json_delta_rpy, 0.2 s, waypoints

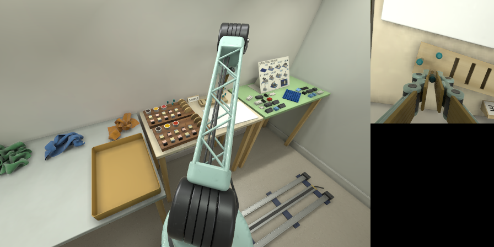R 206 -1030 90, 3 2 -100, 63 77 3, 12. Base. Camera 15 134 738, 31 -68 -67, -91 -41 0

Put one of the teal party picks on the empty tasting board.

{"arm": {"position": {"x": 11.9, "y": 29.0, "z": 44.3}, "grip": 0.06}, "base": {"forward": -0.1, "left": 0.0, "turn_left": 0.0}}
